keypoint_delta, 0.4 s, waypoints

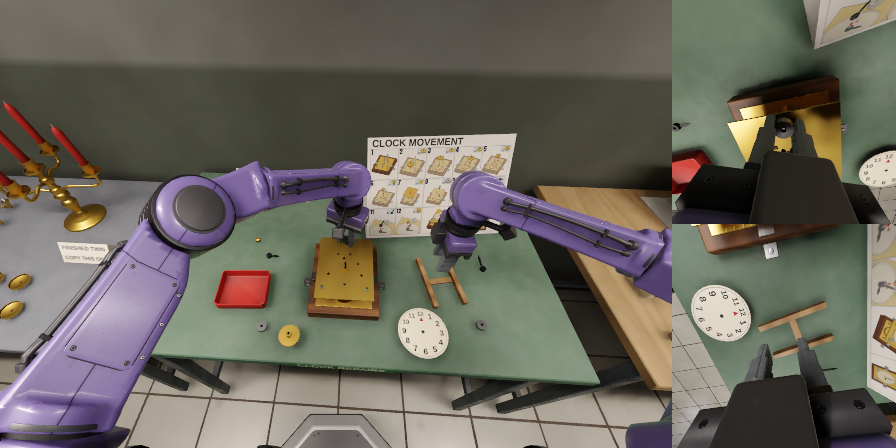R 248 548 352, 0 100 0, 6 0 100, 34. L 28 600 450, 0 100 0, 90 0 -44, 23. Base. Head 0 50. Camera 696, 0 77 64, 100 0 0

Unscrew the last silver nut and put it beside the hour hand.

R500500500500500501500500501 L501498501476500532522500468
